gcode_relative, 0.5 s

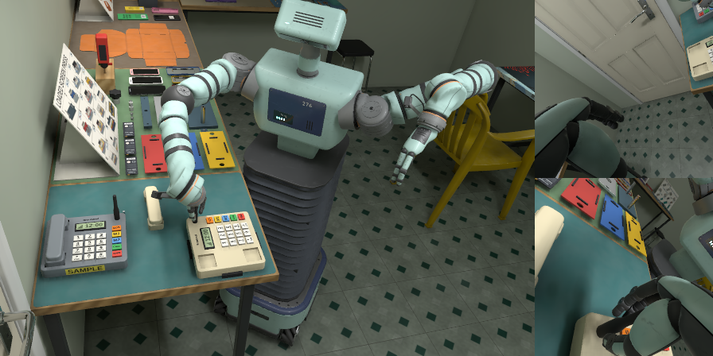R 522 -121 64, 0 2 -100, -99 -13 0, 21, tips 13 23 104, 20 56 105, 6 56 105. L 378 361 312, 0 0 -100, -98 19 0, 81, tips 13 10 103, 18 -89 104, 3 -90 105. Base. Camera 1342 328 933, -75 -24 -61, -38 92 11

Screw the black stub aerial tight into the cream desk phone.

T1 G91 G1 X-1.0 Y1.2 Z-0.2 A0.0 B0.0 C62.4 S17.2
T1 M100 (thumb) -0.1 2.2 1.0
T1 M100 (index) -0.2 -4.5 -0.1
T1 M100 (middle) 0.0 -3.5 0.0
